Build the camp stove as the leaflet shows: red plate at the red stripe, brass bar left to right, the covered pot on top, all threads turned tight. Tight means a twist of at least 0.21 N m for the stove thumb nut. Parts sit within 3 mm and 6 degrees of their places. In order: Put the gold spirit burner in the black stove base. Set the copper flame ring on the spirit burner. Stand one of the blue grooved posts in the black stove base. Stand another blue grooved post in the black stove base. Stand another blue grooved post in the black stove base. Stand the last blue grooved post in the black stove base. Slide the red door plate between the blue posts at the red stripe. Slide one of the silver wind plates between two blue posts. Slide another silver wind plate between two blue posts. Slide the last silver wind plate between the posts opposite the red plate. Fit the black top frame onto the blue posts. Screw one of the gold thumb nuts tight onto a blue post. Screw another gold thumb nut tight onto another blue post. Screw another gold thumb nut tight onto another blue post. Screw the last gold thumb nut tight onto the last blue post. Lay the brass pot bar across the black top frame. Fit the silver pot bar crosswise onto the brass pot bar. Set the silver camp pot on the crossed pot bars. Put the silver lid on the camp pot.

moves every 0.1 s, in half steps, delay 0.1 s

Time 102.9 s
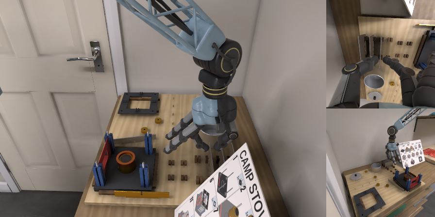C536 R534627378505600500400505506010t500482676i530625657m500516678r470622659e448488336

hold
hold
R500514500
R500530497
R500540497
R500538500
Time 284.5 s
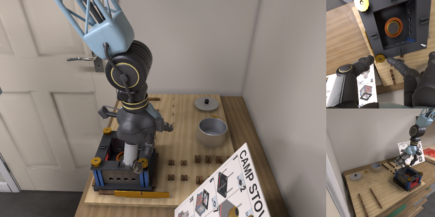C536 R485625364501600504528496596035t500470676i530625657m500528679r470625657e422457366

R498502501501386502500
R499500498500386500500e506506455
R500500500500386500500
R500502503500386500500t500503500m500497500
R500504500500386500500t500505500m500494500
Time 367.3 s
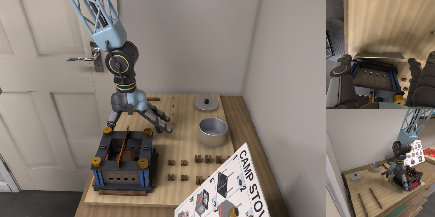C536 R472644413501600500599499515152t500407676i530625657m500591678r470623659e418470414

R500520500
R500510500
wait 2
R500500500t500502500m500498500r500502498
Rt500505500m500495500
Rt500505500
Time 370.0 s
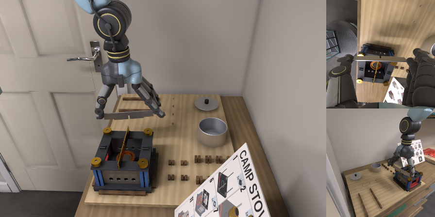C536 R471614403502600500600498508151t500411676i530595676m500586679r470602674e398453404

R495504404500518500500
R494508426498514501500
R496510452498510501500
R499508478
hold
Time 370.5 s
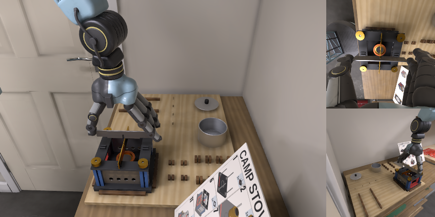C536 R470615383501600501600499495151t500411676i530595676m500586679r470602674e403451395

hold
R500500500
hold
hold
hold
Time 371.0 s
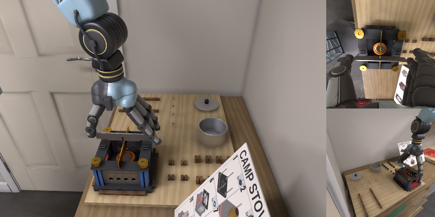C536 R470616381501600500600499493151t500411676i530595676m500586679r470602674e403451395

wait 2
R499500498502500499500
R499502498500498497500
R500504497500498497500
R500508500
R500510500
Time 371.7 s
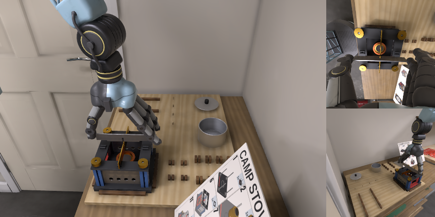C536 R470616381503600501600497494151t500411676i530595676m500586679r470602674e403451394

R500510500
R500510500
R500510500
R500510500
R500510500
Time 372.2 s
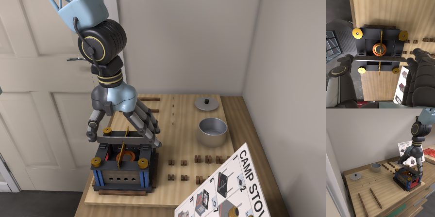C536 R470619381503600501600497494151t500411676i530595676m500586679r470602674e405452394

R500510500
R500510500
R500508500
R498504501
R498504501
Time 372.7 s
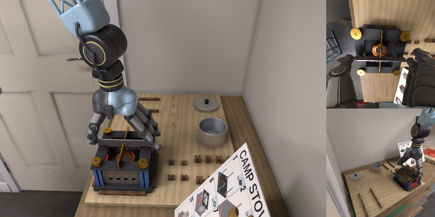C536 R470622381503600501600497494151t500411676i530595676m500586679r470602674e408454394

R500506500
R500508500
R500508500
R500508500
R500508500e506506508
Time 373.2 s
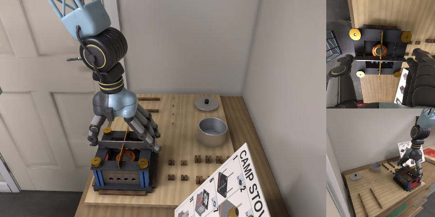C536 R469624381503600501600497494151t500411676i530595676m500586679r470602674e409455394

R500506500
hold
hold
hold
R500500500t500505502m500492503r500503498
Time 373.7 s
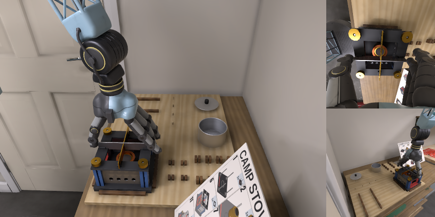C536 R469625381503600501600497494151t500411676i530595676m500586679r470602674e410456395

Rt500501500m500500501r500501500
Rt500499500m500501500
Rr500501499
Rt500499500
Rt500499500i500502499m500500501
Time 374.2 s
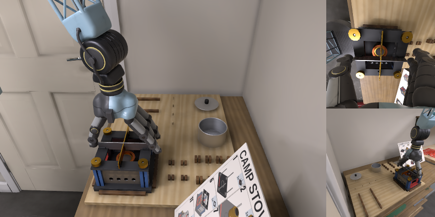C536 R469625382503600501600497494152t500410676i530595676m500589679r470602674e410456395

Ri500505497r500505497
Ri500505498
R500496500m500499500
R500486500
R500472500
R499460498i500504498m500501499r500503499
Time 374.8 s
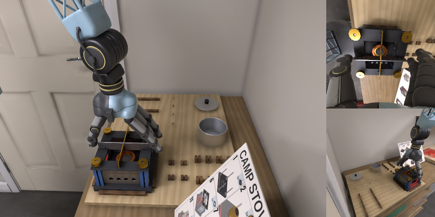C536 R469624382503600501600497494152t500409676i530601673m500589679r470606671e409455395

R500462500t500499500i500514492r500511492
R500478500i500516490m500502499r500511492
Ri500513491r500511492
Ri500509492r500509493
Ri500508493r500506495
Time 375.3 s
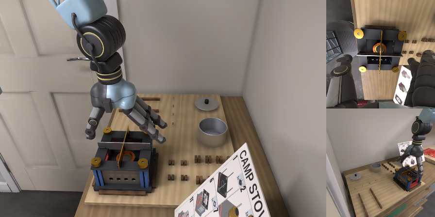C536 R469617382503600501600497494152t500408676i530616665m500590678r470616664e404452395

R508494504t500504500i500507494m500497500r500506495
R523482510t500507500m500493500
R548480524t500509500m500490500
R575492536t500510500m500490500
R595504546498502501500t500510500m500490500
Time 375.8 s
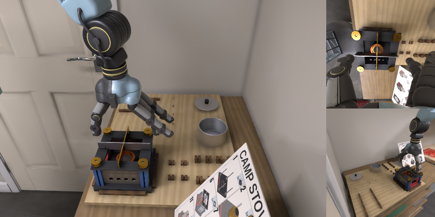C536 R474614384503600501600497494144t500414676i530624658m500582678r470623658e404452396

R602510548t500508500m500490500
R600508549500502500500t500507499m500496499e551554541
R599508548t500506499m500496499e551556537
R599510548502502499500t500499500m500498500r500501499e550558532
R599510548t500500501i500499501m500491501r500499500e552558528
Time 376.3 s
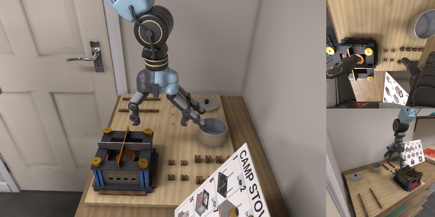C536 R499616395501600500600499493120t500427676i530625657m500570678r470624658e416465407

R599508548500502500500t500499500i500500499m500498500r500501499
R600508549t500504500
R600510549i500501499m500498500
R601510546502502499500t500507501i500500499m500491501r500500499
R593520543t500502499i500504496m500502500r500503497
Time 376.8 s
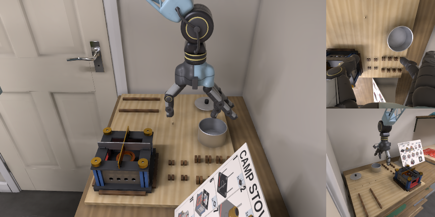C536 R525619408500600499600500491114t500428676i530621661m500566678r470622659e430482414

R582542538i500505496r500505496
R559556528t500499499i500503497r500503497
R532558516i500505496m500502500r500503497e530556510
R510542503
R500520500
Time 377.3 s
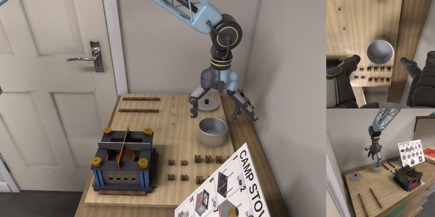C536 R542628416499600500600501490113t500430676i530622659m500567678r470623658e442501416

hold
hold
R499500498
hold
hold
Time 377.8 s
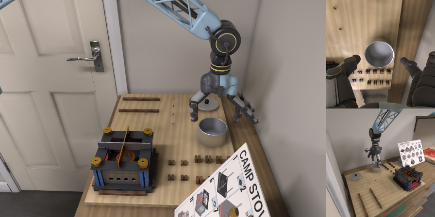C536 R543632416500600500600500490113t500431676i530625657m500568678r470624657e443502416

hold
R499514498
R496530498
R498542497
R499540498
R499532498
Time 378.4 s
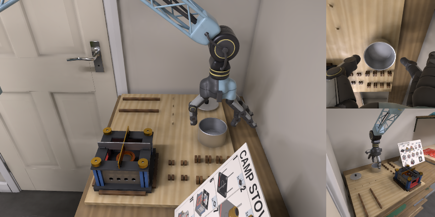C536 R542637416500600500600500490113t500431676i530625657m500568678r470624657e444504416

R500522500
R500512500
hold
hold
Rt500503500m500499500
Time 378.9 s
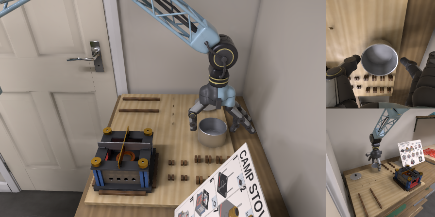C536 R543642416500600500600500490113t500431676i530625657m500568678r470624657e446507416

Rt500506500m500495500
Rt500509500m500492500
Rt500510500m500490500
Rt500508500m500489500
R500500500t500496500i500499500m500499500
Rt500501501i500496504m500491500r500496504
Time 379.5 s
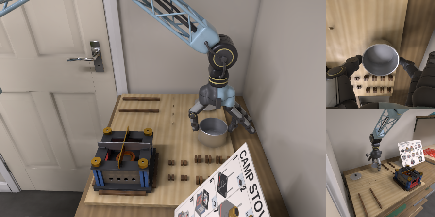C536 R542642416500600500600500490095t500439676i530625657m500558678r470624657e446507416

Rt500508501i500493506m500483500r500493506
Rt500512501i500492506m500479499r500493506
Rt500514500i500490508m500476497r500492506
Rt500518499i500494504m500476497r500492506
Ri500497502r500492506
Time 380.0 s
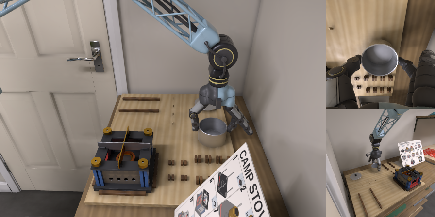C536 R542642416500600500600500490093t500438676i530612667m500554678r470617664e446507416

Ri500499501r500492505
R500496500r500492505
R500472500
R499442498m500475497r500494503
R492410496
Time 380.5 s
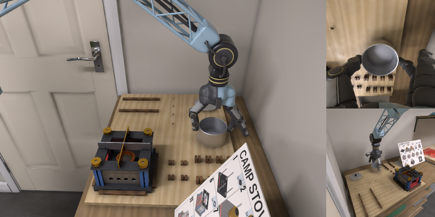C536 R542642416500600500600500490092t500439676i530608670m500555678r470605671e445506416

R481398492i500499500r500496502e463436498
R456412478r500495502
R427436463i500498501
R408454452500502503500i500495503r500496502
R402464451i500494503
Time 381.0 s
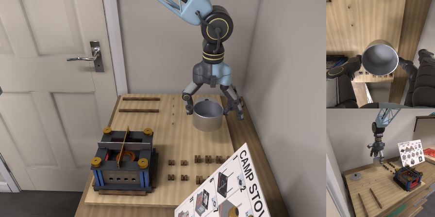C536 R534620412501600500600499491092t500439676i530607671m500555678r470597675e435488414

R401470452
R400472451i500496502r500499500e437428483
R398470449i500496502
R400470451
R401470452
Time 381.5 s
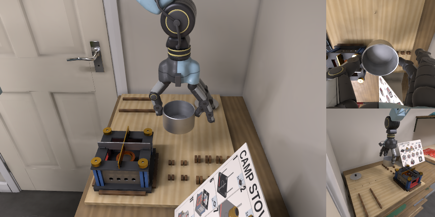C536 R509612400501600501599499490092t500440676i530599674m500555678r470595676e419468409

R401470449i500497501
R400470451
R401474452e433448465
R404486453e440456468
R412500457e454468470
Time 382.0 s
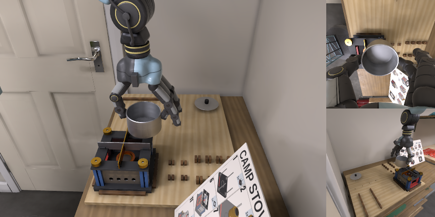C536 R483604388501600501599499490092t500439676i530595676m500555678r470595676e401452399

R440522470e486488485
R473538485e514508502
R495532496e522512509
Re509506506
hold
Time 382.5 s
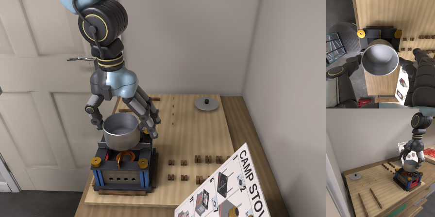C536 R470609382500600500599500490092t500439676i530595676m500555678r470595676e398449395

hold
hold
hold
hold
hold
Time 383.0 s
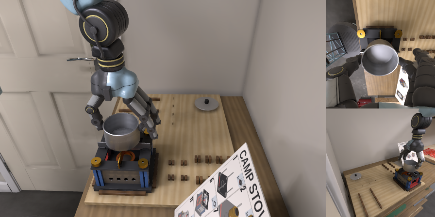C536 R470609381500600500599500490092t500439676i530595676m500555678r470595676e398449396

hold
R499500498500500497500
R496502498498500494500
R496504498
R497506500
R500508500
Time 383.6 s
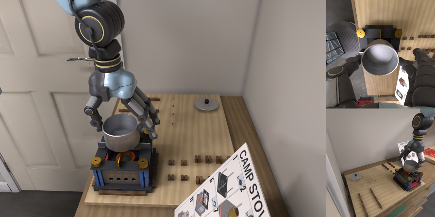C536 R470610381503600499599497490092t500439676i530595676m500555678r470595676e397449395

R500508500
R497508500
R499508498
R500506500
R500502500
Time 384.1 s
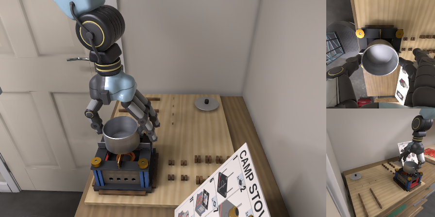C536 R469612381502600499599498490092t500439676i530595676m500555678r470595676e399450396

R500498500
hold
hold
hold
hold
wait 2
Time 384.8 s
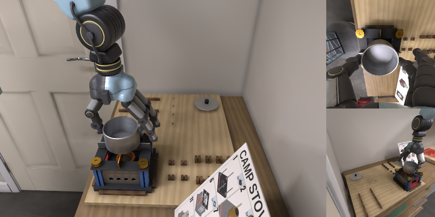C536 R469612381502600499599498490092t500439676i530595676m500555678r470595676e399450396

hold
hold
hold
hold
hold
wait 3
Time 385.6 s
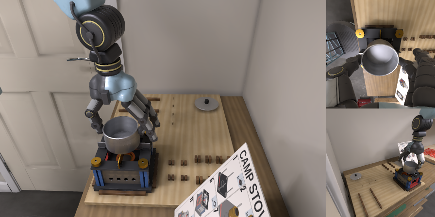C536 R469612381502600499599497490092t500439676i530595676m500555678r470595676e399450396

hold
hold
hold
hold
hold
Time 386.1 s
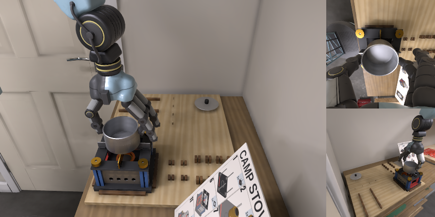C536 R469612381502600499599497490092t500439676i530595676m500555678r470595676e399450396

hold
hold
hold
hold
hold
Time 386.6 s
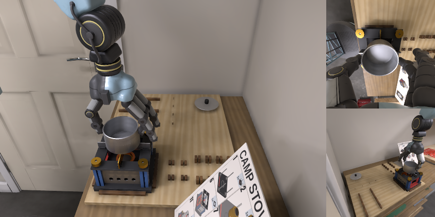C536 R469612381502600499599497490092t500439676i530595676m500555678r470595676e399450396

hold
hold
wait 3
R500500500t500515499m500478498
Rt500506500m500491500
Rt500499500m500500501
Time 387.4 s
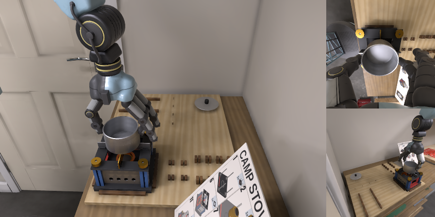C536 R469612381502600499599497490092t500439676i530595676m500555678r470595676e399450396

Rm500501500
Rt500499500
Rm500500499
Rt500498501m500501500
Rt500497501m500502500
Rm500502500
Rt500496500i500510495m500503500r500510495
Rt500495499i500519490m500506500r500519489
R500492500t500494499i500519488m500507500r500520488
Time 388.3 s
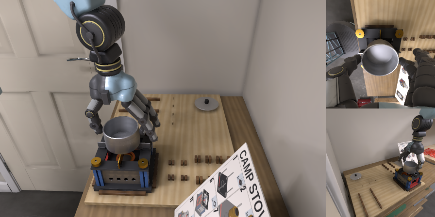C536 R470612381502600499599497490102t500434677i530597675m500560678r470597675e399450396

R500480500i500514490r500518488
R499462498i500510492r500512491
R499450498i500512490r500508494
R500460500t500502500
Ri500505496r500502498
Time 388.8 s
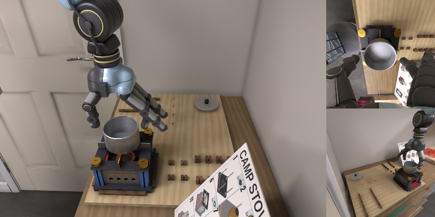C536 R469605381503600499599497490115t500428676i530620662m500566678r470622659e394447394

Rt500502500i500502498
hold
R498498501m500499500
R505482506t500504500m500496500
R513462518t500508500m500492500
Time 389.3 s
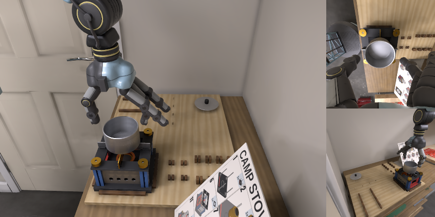C536 R469603381502600499599497490113t500430676i530624657m500566678r470624657e392446393

R533474540t500510500m500490500
R554506564t500510500m500489500
R572534581t500508500m500489500
R573538583t500506500m500489500
R568536579500500497500t500506500m500488500e549552561
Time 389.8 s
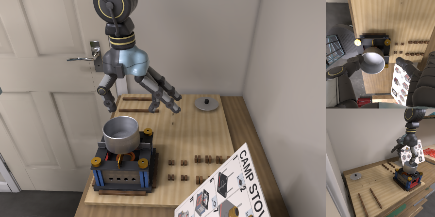C536 R480601393502600499599498490088t500441676i530624657m500553678r470624657e396450400

R568536579t500507500m500488500e546554560
R569540584t500508500m500488500
R570540582t500510500m500489500
R571538580t500511500m500489500
R571538580t500512500m500495500
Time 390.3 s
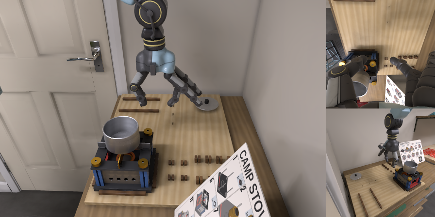C536 R497611414502600498599498490061t500451676i530624657m500535678r470624657e408464415

R569538581t500512500m500495500
R569538581t500512500
R569536581503500498500t500501499e539570541
R569538581t500505499i500497502m500490498r500497502
R569538581502498496500t500503500i500500499m500499500r500501500
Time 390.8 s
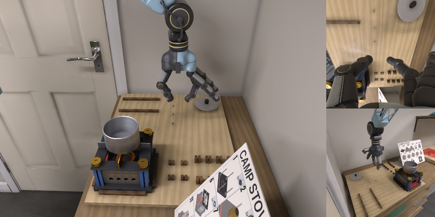C536 R515621434502600499599498490038t500466676i530624657m500527678r470624657e420482427

R569538581t500505500i500501499
R572536581t500501500
R570538582t500503500m500502500
R569538581
R567538578
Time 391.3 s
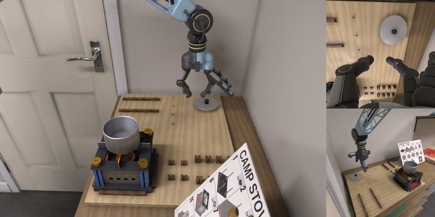C536 R531630453503600499599497490033t500469676i530625657m500526678r470625657e431505434

R557530565
R543524550
R525512526
R510504510
hold
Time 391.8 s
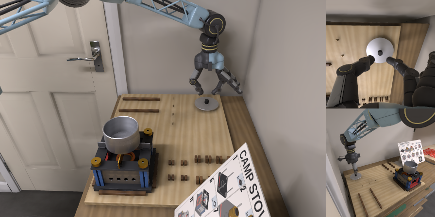C536 R546638469503600499599497490031t500471676i530625657m500526678r470625657e440527435

hold
hold
hold
hold
R497518500
R497538500
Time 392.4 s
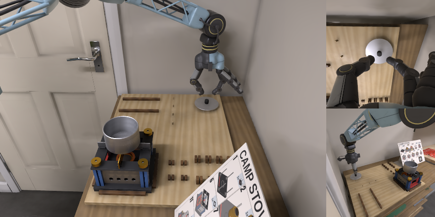C536 R546638470504600499599496490031t500471676i530625657m500526678r470625657e440526435

R497550500
R500544500
R499526498
hold
R500498500
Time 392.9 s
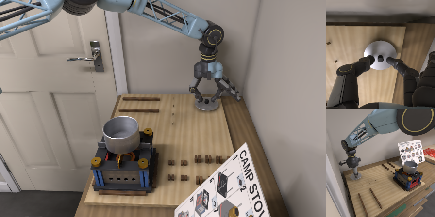C536 R545647470504600499599496490031t500471676i530625657m500526678r470625657e442532436

hold
hold
R500502500
R500504497
R500506497e500506503
R500506500e496508505
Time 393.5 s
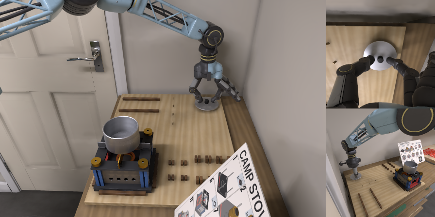C536 R546648470504600500599496490031t500471676i530625657m500526678r470625657e442532436

R500500500e502500499
hold
hold
hold
hold
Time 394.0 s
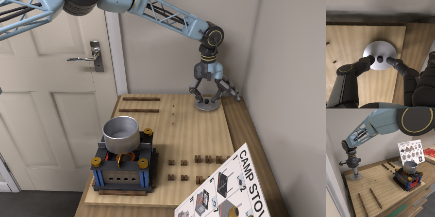C536 R546648469504600499599496490031t500471676i530625657m500526678r470625657e442532436

hold
Rt500502500m500498500
R500498500t500504500m500496500
Rt500504500m500496500
Rt500504500m500496500
Rt500504500m500496500
Rt500504500m500496500
